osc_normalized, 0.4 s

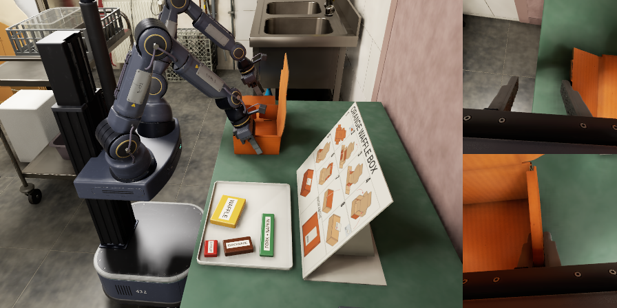R 501 -53 22, 45 2 -89, 3 -100 0, 9. L 494 373 35, 47 1 -88, 3 -100 0, 62. Base. Camera 546 -1113 744, -11 81 -57, 99 11 -4

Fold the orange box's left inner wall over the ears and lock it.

[-0.002, -0.007, 0.001, -0.005, 0.002, 0.003, 0.85, 0.005, -0.338, 0.192, -0.005, -0.002, -0.002, -0.13, 0.000, 0.000, 0.000]
